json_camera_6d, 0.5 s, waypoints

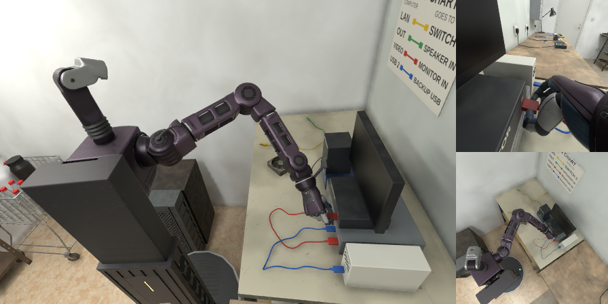R 321 202 723, 72 63 29, -28 65 -71, 8, tips 12 24 91, 15 53 93, 6 38 52, -8 36 47, -18 35 43. Base. Camera 1632, -18 -77 -62
{"arm": {"position": [0.321, 0.202, 0.723], "rotation": [0.633, -0.429, -0.644, -0.280, 0.649, -0.708], "gripper": 0.008, "thumb": [0.012, 0.024, 0.091], "index": [0.015, 0.053, 0.093], "middle": [0.006, 0.038, 0.052], "ring": [-0.008, 0.036, 0.047], "little": [-0.018, 0.035, 0.043]}, "base": [0.000, 0.000, 0.000]}

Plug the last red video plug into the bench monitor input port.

{"arm": {"position": [0.329, 0.201, 0.722], "rotation": [0.633, -0.431, -0.643, -0.276, 0.650, -0.708], "gripper": 0.000, "thumb": [0.018, 0.048, 0.075], "index": [0.021, 0.028, 0.074], "middle": [0.006, 0.037, 0.053], "ring": [-0.009, 0.036, 0.047], "little": [-0.017, 0.034, 0.044]}, "base": [0.000, 0.000, 0.000]}
